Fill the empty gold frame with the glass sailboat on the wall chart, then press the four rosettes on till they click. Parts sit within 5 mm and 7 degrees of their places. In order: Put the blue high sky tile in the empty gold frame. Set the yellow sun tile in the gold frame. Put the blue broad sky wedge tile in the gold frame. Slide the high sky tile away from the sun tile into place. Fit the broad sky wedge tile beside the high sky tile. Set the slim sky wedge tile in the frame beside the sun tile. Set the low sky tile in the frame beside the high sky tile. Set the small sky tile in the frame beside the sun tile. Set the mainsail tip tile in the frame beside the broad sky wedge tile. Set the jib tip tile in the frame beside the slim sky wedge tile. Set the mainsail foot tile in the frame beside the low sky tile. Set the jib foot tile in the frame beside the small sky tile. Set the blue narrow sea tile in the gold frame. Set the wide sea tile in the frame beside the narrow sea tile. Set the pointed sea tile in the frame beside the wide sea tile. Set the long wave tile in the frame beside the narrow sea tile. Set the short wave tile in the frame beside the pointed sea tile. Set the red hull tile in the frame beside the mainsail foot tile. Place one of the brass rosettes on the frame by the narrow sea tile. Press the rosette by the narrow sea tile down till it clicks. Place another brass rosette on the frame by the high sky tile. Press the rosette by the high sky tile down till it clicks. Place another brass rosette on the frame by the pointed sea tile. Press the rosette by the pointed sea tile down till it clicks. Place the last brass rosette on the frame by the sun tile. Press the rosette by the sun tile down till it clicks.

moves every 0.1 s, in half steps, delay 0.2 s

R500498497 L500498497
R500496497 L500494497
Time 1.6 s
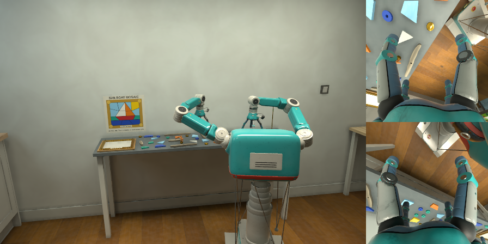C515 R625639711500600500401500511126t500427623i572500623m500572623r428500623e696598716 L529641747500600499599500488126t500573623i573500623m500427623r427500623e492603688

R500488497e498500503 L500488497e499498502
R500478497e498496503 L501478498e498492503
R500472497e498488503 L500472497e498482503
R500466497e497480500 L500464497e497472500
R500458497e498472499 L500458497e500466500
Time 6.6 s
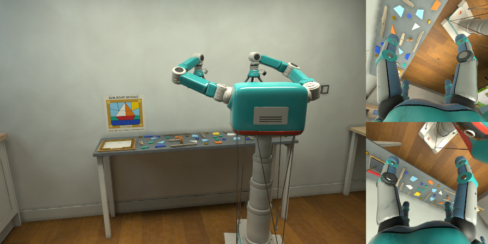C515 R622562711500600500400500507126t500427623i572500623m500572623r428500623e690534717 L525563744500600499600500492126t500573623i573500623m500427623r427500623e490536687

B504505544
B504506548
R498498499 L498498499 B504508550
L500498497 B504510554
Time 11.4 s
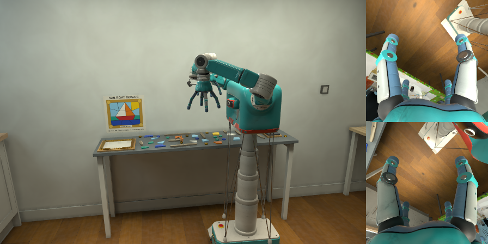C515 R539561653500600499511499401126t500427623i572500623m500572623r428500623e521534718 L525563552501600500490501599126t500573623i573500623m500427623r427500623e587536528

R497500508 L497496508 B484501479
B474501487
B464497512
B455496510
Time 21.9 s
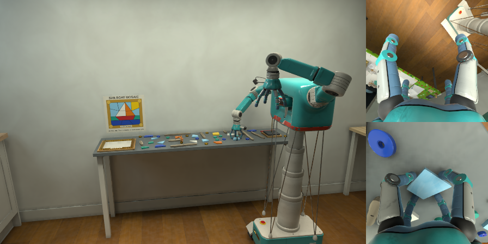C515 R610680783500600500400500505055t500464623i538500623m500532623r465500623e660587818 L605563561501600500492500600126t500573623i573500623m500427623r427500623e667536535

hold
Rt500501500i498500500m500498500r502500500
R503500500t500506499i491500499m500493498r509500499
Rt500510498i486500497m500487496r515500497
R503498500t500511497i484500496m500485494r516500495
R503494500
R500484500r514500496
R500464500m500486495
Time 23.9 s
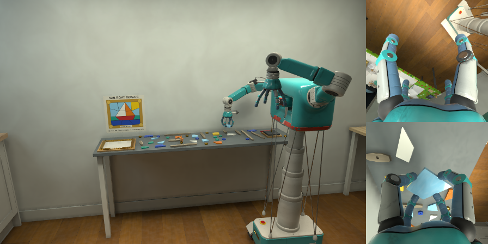C515 R589653795500600499461500408048t500466623i536500623m500527622r466500623e651575818 L605563561501600500492500600126t500573623i573500623m500427623r427500623e667536535

R479496512502460501500
hold
hold
R502498501
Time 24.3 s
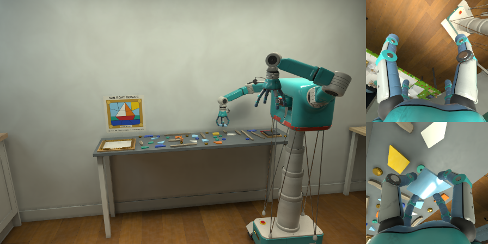C515 R582653799500600500501500400048t500466623i536500623m500527622r466500623e648577816 L605563561501600500492500600126t500573623i573500623m500427623r427500623e667536535

hold
hold
B504500500
B509500500
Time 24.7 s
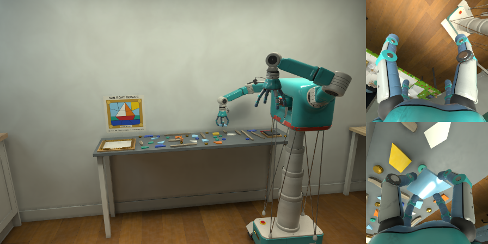C515 R582654799500600500501500400048t500466623i536500623m500527622r466500623e648577816 L605563561501600500492500600126t500573623i573500623m500427623r427500623e667536535

Ri485501496m501487495r514501496 B513500501
B518500501
B523500501
B528500502
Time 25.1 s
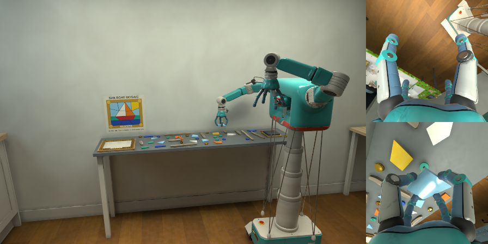C515 R578653799500600500501500400048t500466623i536500623m500527622r466500623e645577816 L602563561501600500492500600126t500573623i573500623m500427623r427500623e663536535

Ri485501496m501487495r514501496 B533500502
Ri485501496m501487495r514501496 B538500503
Ri485501496m501487495r514501496 B542500504
Ri485501496m501487495r514501496 B547500504
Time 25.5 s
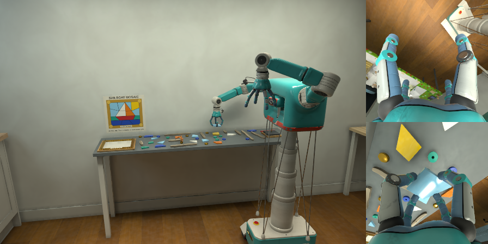C515 R567653798500600500501500400048t500466623i536500623m500527622r466500623e633577815 L590563560501600500492500600126t500573623i573500623m500427623r427500623e652536534

Ri485501496m501487495r514501496 B551501504
Ri485501496m501487495r514501496 B554501504
Ri485501496m501487495r514501496 B558501502
Ri485501496m501487495r514501496 B561501501
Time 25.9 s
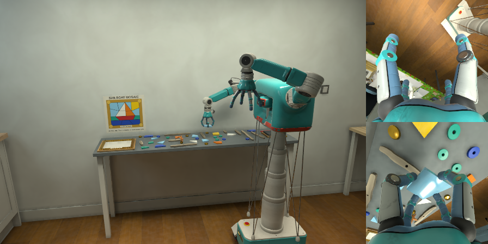C515 R546653795500600500502500400048t500466623i536500623m500527622r466500623e612577813 L571563557501600500491500600126t500573623i573500623m500427623r427500623e633536532

Ri485501496m502487495r514501496 B564501501
Ri485501496m502487495r514501496 B566501500
Ri485501496m502487495r514501496 B569501500
Ri485501496m502487495r514501496 B570501500
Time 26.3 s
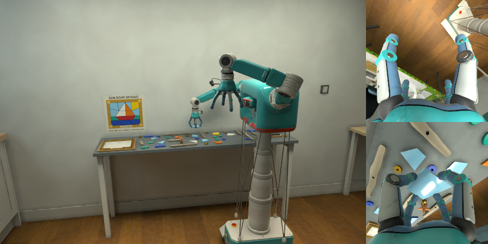C515 R515654791500600500503500400048t500466623i536500623m500527622r466500623e577577810 L543563554501600500490500599126t500573623i573500623m500427623r427500623e602536529

Ri485501496m502487495r514501496 B573501500
Ri485501496m502487495r514501496 B574501500
Ri485501496m502487495r514501496 B576501501
Ri485501496m502487495r514501496 B576501501
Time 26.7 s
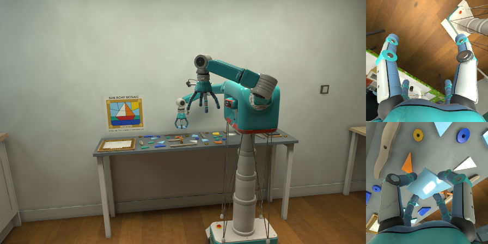C515 R488654788500600500504500400048t500466623i536500623m500527622r466500623e553577807 L517563551501600500489500599126t500573623i573500623m500427623r427500623e580536526

Ri485501496m502487495r514501496 B576501500
Ri485501496m502487496r514501496 B575501500
Ri485501496m502487496r514501496 B575501500
Ri485502496m502487496r514502496 B575501499
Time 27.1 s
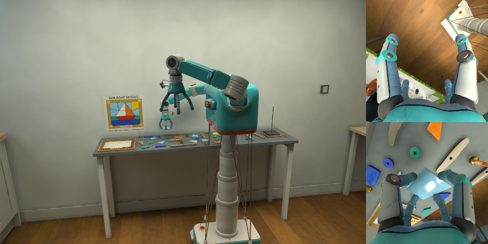C515 R454654783500600500505500400048t500466623i536500623m500527622r466500623e520577803 L486563546501600500488500599126t500573623i573500623m500427623r427500623e548536523

Ri485502496m502487495r514502496 B574501499
Ri485502496m502487495r514502496 B572501499
Ri484502496m502487495r514502496 B570501498
Ri484502496m502487495r514502496 B567500497
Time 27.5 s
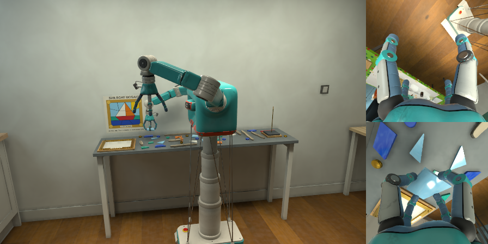C515 R420654778500600500506500400048t500466623i536500623m500527623r466500623e486577799 L455564541501600500487500599126t500573623i573500623m500427623r427500623e518536519

Ri484502496m502487495r514502496 B565500496
Ri484502496m502487496r514502497 B563500496
Ri484502496m502487496r514502497 B560500497
Ri484502496m502487495r514502496 B557500497
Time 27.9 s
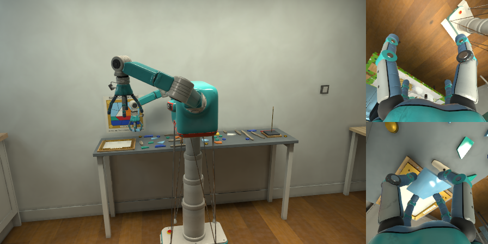C515 R387653773500600500507500400048t500466623i536500623m500527623r466500623e449577794 L424563536501600500486500599126t500573623i573500623m500427623r427500623e484536514

Ri484502496m502486495r514502496 B553500497
Ri484502496m502486496r514502496 B549500496
Ri484502496m502487496r514502496 B544499497
Ri484502496m502487496r514502496 B541499497
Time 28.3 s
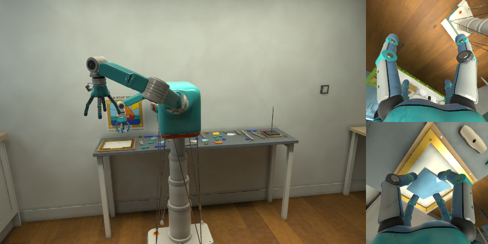C515 R365654769500600500507500400048t500466623i536500623m500527623r466500623e431577791 L403563533501600500486500599126t500573623i573500623m500427623r427500623e467536511

Ri484502496m502486495r514502496 B536499497
Ri484502496m502486495r514502496 B531499498
Ri484502496m502486495r514502496 B527499498
Ri484502496m502486495r514502496 B522499498
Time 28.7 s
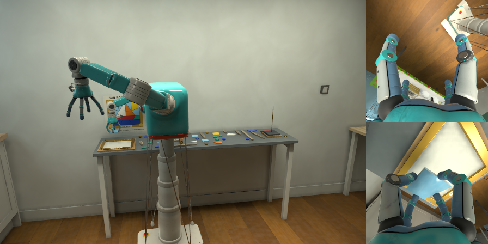C515 R348654767500600500507500400048t500466623i536500623m500527623r466500623e413577788 L386564531501600500486500599126t500573623i573500623m500427623r427500623e449536509

Ri484502496m502486495r514502496 B517499499
Ri484502496m502486495r514502496 B512499499
Ri484502496m502486495r514502496 B506499499
Ri484502496m502486495r514502496
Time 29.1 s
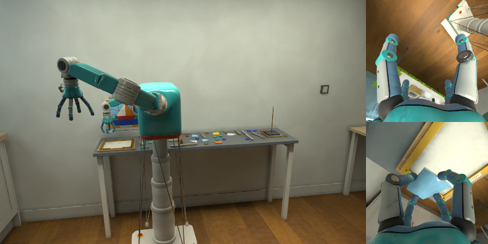C515 R337654765500600500507500400048t500466623i536500623m500527623r466500623e402577787 L375564529501600500486500599126t500573623i573500623m500427623r427500623e438536507

Ri484502496m502486495r514502496
Ri484502496m502486495r514502496
Ri484502496m502486495r514502496
Ri484502496m502486495r514502496
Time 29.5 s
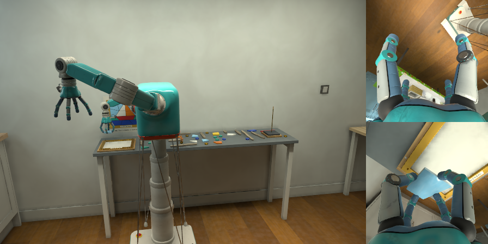C515 R337653765500600500507500400048t500466623i536500623m500527623r466500623e402577787 L375563529501600500486500599126t500573623i573500623m500427623r427500623e438536507

Ri484502496m502486495r514502496
Ri484502496m502486495r514502496
Ri484502496m502486495r514502496
Ri484502496m502486495r514502496
